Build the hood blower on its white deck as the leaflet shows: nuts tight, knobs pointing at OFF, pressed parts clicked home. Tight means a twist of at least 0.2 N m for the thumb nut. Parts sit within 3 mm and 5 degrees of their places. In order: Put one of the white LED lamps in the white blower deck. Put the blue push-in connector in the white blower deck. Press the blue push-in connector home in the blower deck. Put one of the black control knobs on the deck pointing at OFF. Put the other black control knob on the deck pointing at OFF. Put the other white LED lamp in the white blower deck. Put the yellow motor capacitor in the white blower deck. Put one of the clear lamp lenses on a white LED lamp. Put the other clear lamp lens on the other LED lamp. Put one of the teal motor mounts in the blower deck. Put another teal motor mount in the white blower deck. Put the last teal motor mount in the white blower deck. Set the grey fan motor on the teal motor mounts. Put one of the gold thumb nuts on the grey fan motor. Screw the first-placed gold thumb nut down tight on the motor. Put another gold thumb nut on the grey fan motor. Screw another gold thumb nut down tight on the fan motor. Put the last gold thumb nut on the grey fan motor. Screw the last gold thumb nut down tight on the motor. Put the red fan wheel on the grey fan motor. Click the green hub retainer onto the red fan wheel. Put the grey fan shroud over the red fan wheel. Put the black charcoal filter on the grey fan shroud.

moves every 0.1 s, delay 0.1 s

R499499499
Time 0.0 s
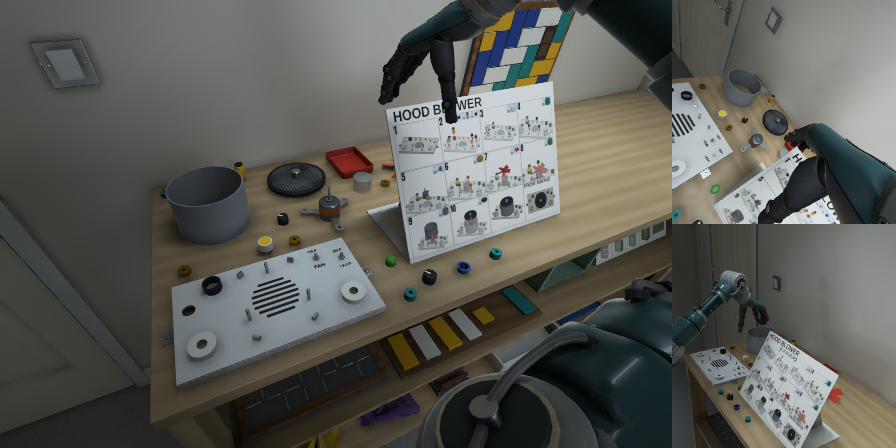C540 R531544376500600499427500569096t515488623i521606624m504606625r487607622l472604602e596534305 E454540

hold
Ri501500500r500489501l500498501
Ri502500500m501500500r500458494l502476507
Ri502500500m502500500r502437467l506446496
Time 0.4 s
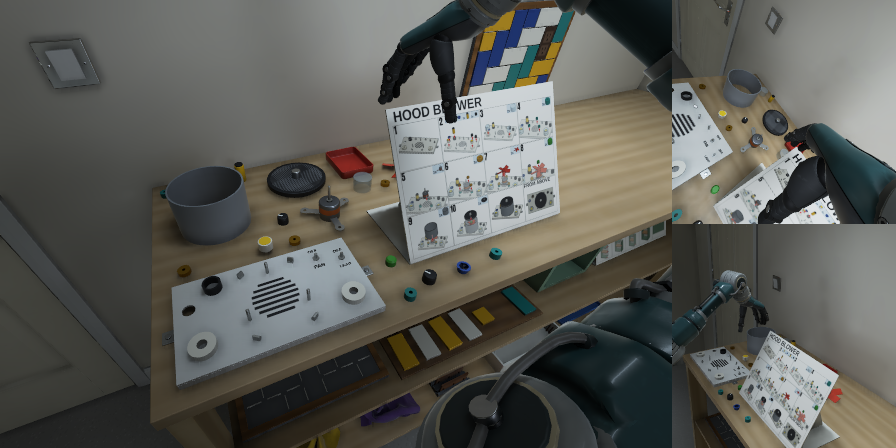C540 R530544376499600499427500569096t515488623i522605624m504606625r487599622l472602603e596534305 E454540

Rm502500500r503449447l507439468
Rr502477457l505461455
Rl501489465
Rr500500496l500500486
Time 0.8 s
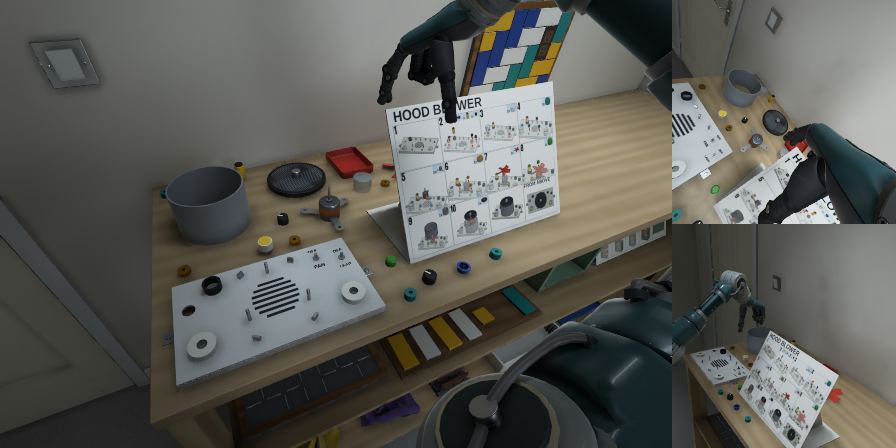C540 R530544376499600499427500569096t515488623i523606624m506606625r490540572l479537570e596534305 E454540

Rr500500498l500502495
R500498498r500500498l500501497
R500492498r500500498e500494500
R500485499r500500498l501500498e500486500
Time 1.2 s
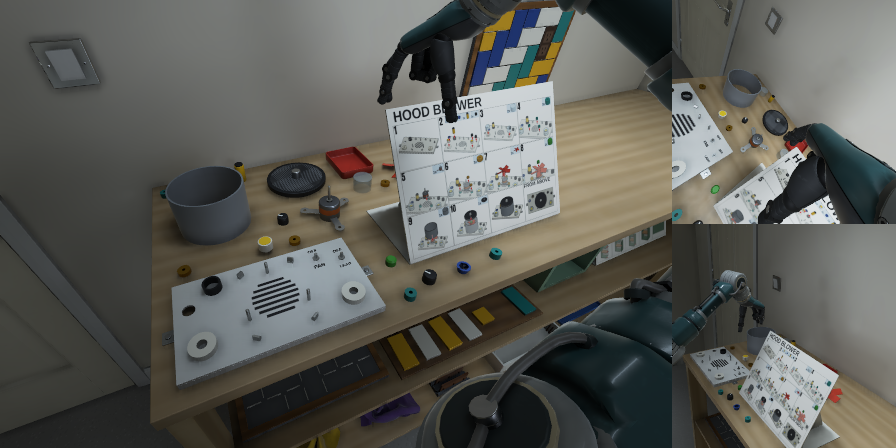C540 R531544376499600499427500569096t515488623i523606624m506606625r490540569l478539561e596534305 E454540

R499479499r500500498e500481501
R499474499e499479502
R499474499r500501499e499479502
R499477499e500480501
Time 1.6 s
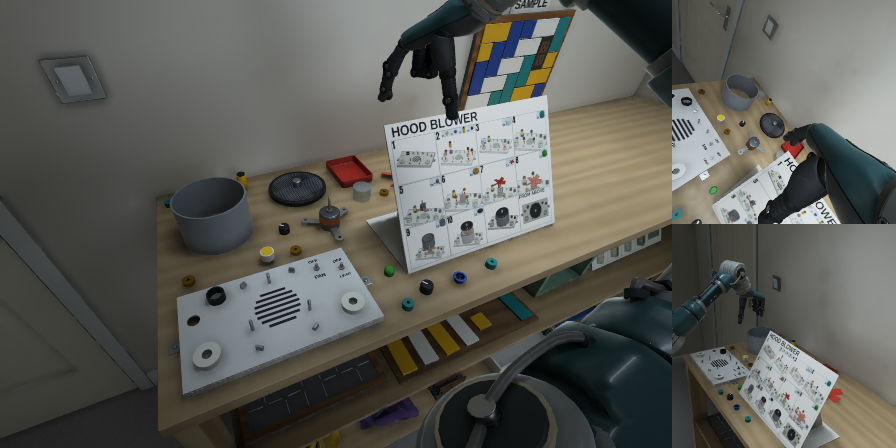C540 R531542376499600499427500569096t515488623i523606624m506606625r490540567l479539560e595535306 E454540

R499478498e500479500
R500478498e500480500
R500479498e500481501
R499478499e500481501
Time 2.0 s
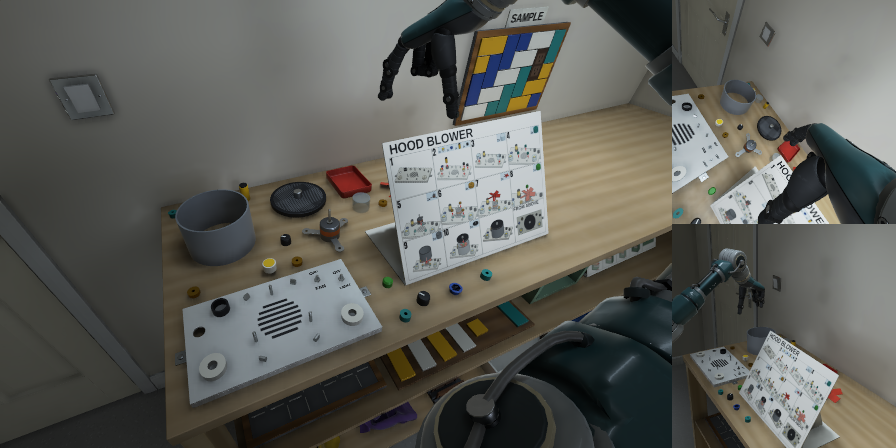C540 R531542376500600499427500569096t515488623i523606624m506606625r490540567l479539559e595533306 E454540

R499479499e500480501
R499478499e500479500
R499479499e500480500
R500482498e501482499
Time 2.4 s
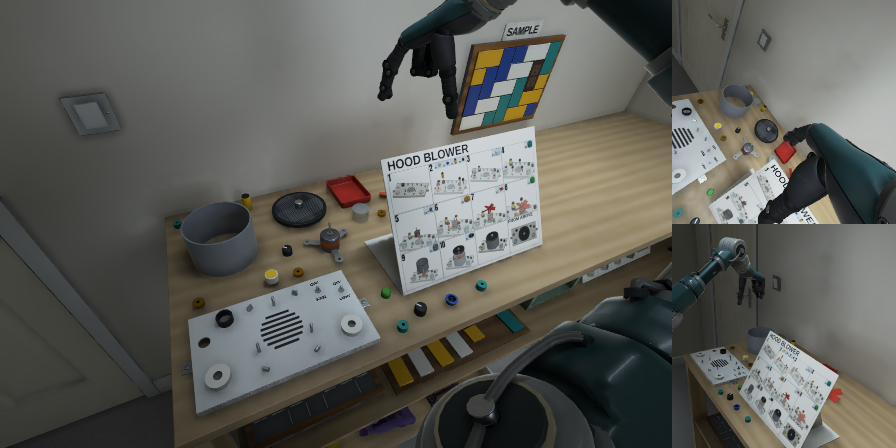C540 R530542376499600499427500569096t515488623i523606624m506606625r490540567l479539559e595535306 E454540

R500488498e502486498
Re502493499
hold
hold
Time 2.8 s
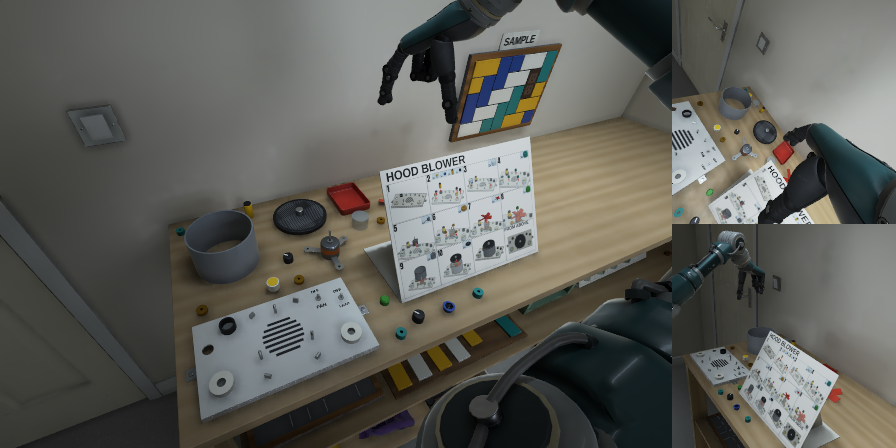C540 R531544376500600499427500569096t515488623i523606624m506606625r490540567l479539559e596534305 E454540

hold
R499499499
hold
R497501500
R492506502500498499500
R485513505500496498500e494510513
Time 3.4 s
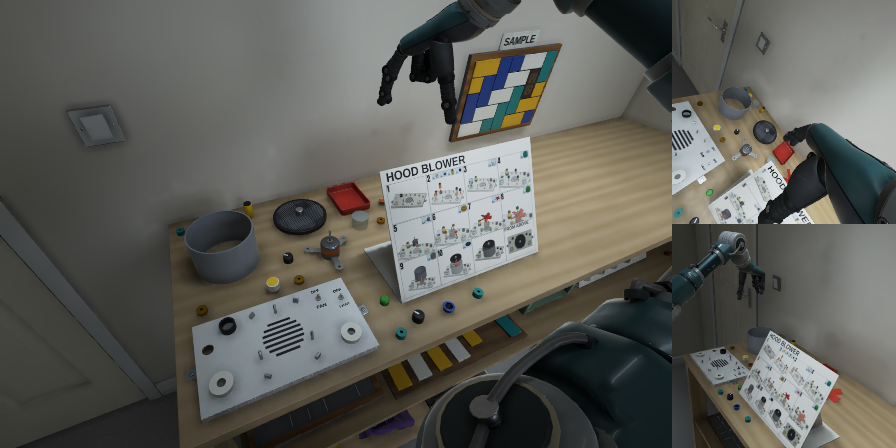C540 R530545376499600499427500569096t515488623i523606624m506606625r490540567l479539559e595534305 E454540

R479519508500495498500e490518521
R472525509500494498500e487522525
R466530510501493498500e484526527
R461535509501492498500
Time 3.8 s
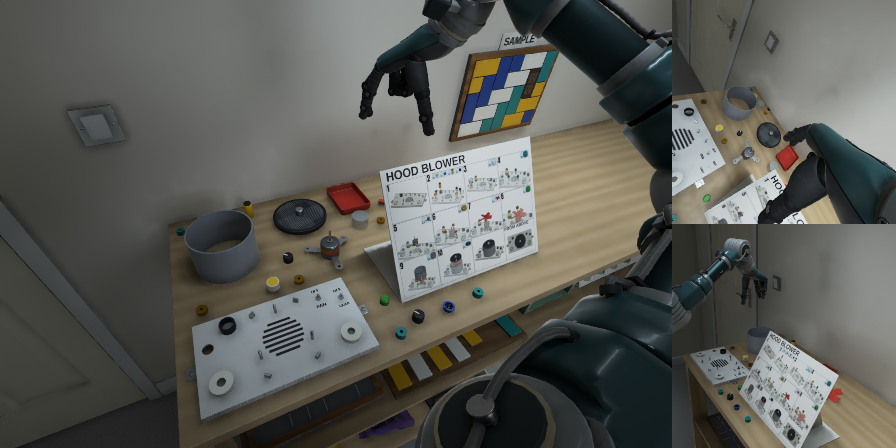C540 R522552379502600499423502564096t515488623i523606624m506606625r490540567l479539559e591540313 E454540

R457539507501491498500
R454541504501491499500
R452542501501491500500e471542524
R451542498501491501500e469545521
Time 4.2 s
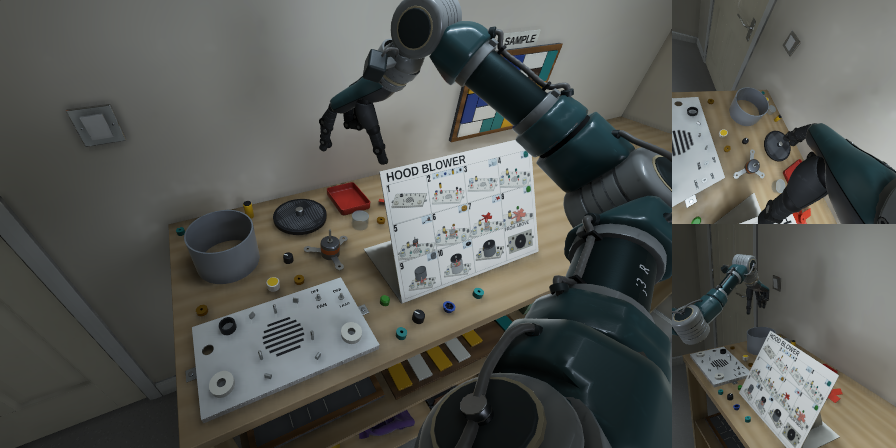C540 R504569382505600500415504553096t515488623i523606624m506606625r490540567l479539559e581555325 E454540

R452542494501492501500e468546516
R454539491501493502500e469543511
R458536489501494503500e471543505
R462533487500496504500e472542501
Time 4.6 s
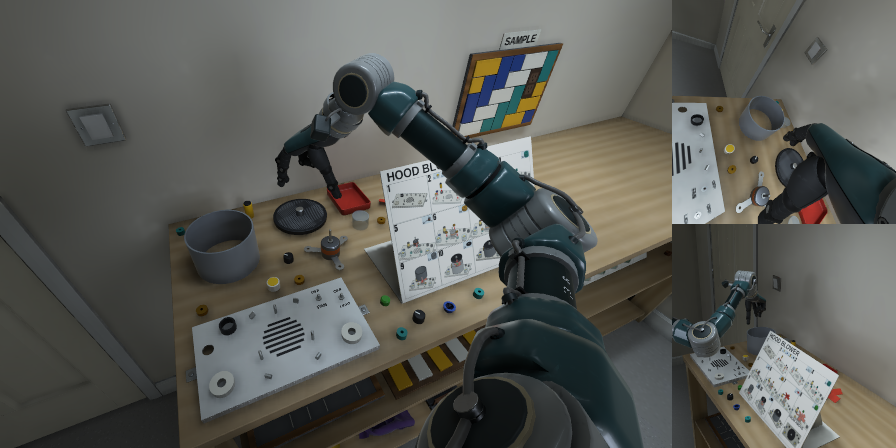C540 R484587380503600502410502543096t515488623i523606624m506606625r490540567l479539559e568574333 E454540

R466529487500497504500e474538498
R471524487500497503500e477532497
R477519488500498502500e481526496
R483514490500499502500e486521495
